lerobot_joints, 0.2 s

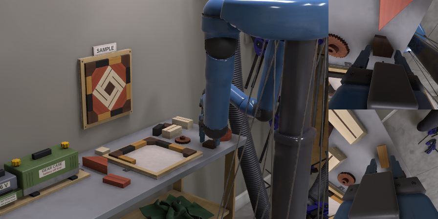R joints 10 3 109 -2 -100 13, 479 -292 58, 18 -7 -98, -39 -92 -1, 42. L joints -52 13 91 0 -105 -35, 347 -124 29, -1 1 -100, -100 -6 1, 71. Torso joints 752. Base. Camera -868 1646 852, 61 -73 -30, -76 -64 0
{"right_j1.pos": 9.6, "right_j2.pos": 2.8, "right_j3.pos": 108.7, "right_j4.pos": -2.4, "right_j5.pos": -100.4, "right_j6.pos": 12.9, "right_grip.pos": 45, "left_j1.pos": -51.6, "left_j2.pos": 12.9, "left_j3.pos": 91.3, "left_j4.pos": 0.4, "left_j5.pos": -104.9, "left_j6.pos": -34.8, "left_grip.pos": 75, "t1.pos": 751.7, "forward.pos": 0.0, "left.pos": 0.0, "turn_left.pos": 0.0}

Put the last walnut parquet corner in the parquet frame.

{"right_j1.pos": 9.6, "right_j2.pos": 2.8, "right_j3.pos": 108.7, "right_j4.pos": -2.3, "right_j5.pos": -100.4, "right_j6.pos": 12.9, "right_grip.pos": 45, "left_j1.pos": -51.6, "left_j2.pos": 12.8, "left_j3.pos": 90.6, "left_j4.pos": 0.4, "left_j5.pos": -104.1, "left_j6.pos": -34.9, "left_grip.pos": 74, "t1.pos": 751.7, "forward.pos": 0.1, "left.pos": 0.1, "turn_left.pos": 0.0}
